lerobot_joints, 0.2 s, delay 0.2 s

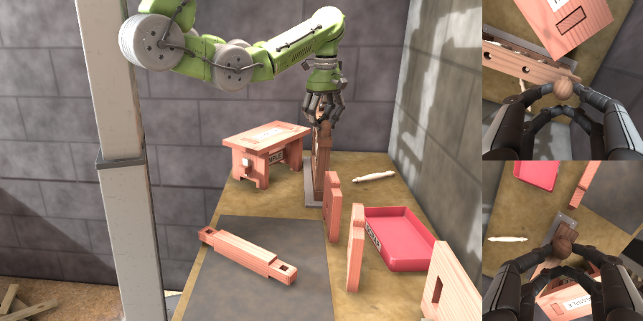R joints -18 -39 96 53 124 142 -46, 419 -89 234, 0 0 -100, -99 -15 0, 27, tips 18 -22 146, 18 21 146, -18 5 141, -18 -6 141. L joints -7 2 61 51 117 151 32, 541 143 232, -1 0 -100, 4 100 0, 26, tips 19 21 147, 18 -21 147, -18 -5 142, -18 6 142. Torso joints 821. Base. Camera -31 -977 534, 22 90 -39, 97 -25 -2
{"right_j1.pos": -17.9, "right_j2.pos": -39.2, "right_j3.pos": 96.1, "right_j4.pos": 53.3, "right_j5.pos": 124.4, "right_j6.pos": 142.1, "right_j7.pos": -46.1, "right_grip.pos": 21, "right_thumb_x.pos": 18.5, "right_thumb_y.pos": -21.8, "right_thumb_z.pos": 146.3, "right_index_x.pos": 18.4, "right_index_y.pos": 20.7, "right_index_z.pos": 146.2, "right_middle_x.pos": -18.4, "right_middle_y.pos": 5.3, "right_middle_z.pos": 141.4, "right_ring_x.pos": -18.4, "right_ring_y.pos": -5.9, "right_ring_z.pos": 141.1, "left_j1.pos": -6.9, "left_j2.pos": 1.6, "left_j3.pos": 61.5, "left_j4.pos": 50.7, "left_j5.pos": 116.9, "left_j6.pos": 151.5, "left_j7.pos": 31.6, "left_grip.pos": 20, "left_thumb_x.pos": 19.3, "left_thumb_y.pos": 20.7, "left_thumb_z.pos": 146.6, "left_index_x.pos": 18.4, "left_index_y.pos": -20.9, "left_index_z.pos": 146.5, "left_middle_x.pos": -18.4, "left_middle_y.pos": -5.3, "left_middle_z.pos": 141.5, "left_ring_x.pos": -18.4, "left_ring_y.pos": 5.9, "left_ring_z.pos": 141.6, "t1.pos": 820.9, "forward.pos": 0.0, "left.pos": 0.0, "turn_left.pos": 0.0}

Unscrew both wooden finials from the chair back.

{"right_j1.pos": -16.9, "right_j2.pos": -41.9, "right_j3.pos": 95.0, "right_j4.pos": 58.4, "right_j5.pos": 122.2, "right_j6.pos": 145.5, "right_j7.pos": -102.3, "right_grip.pos": 9, "right_thumb_x.pos": 18.3, "right_thumb_y.pos": -2.3, "right_thumb_z.pos": 139.0, "right_index_x.pos": 18.4, "right_index_y.pos": -6.4, "right_index_z.pos": 134.4, "right_middle_x.pos": -18.4, "right_middle_y.pos": -5.5, "right_middle_z.pos": 136.2, "right_ring_x.pos": -18.4, "right_ring_y.pos": 4.6, "right_ring_z.pos": 135.7, "left_j1.pos": -5.1, "left_j2.pos": -0.5, "left_j3.pos": 63.5, "left_j4.pos": 51.0, "left_j5.pos": 116.7, "left_j6.pos": 151.8, "left_j7.pos": 82.1, "left_grip.pos": 8, "left_thumb_x.pos": 18.8, "left_thumb_y.pos": 1.9, "left_thumb_z.pos": 139.2, "left_index_x.pos": 18.4, "left_index_y.pos": 7.8, "left_index_z.pos": 134.3, "left_middle_x.pos": -18.4, "left_middle_y.pos": 5.5, "left_middle_z.pos": 135.6, "left_ring_x.pos": -18.4, "left_ring_y.pos": -4.5, "left_ring_z.pos": 136.5, "t1.pos": 820.4, "forward.pos": 0.1, "left.pos": 0.0, "turn_left.pos": 0.0}
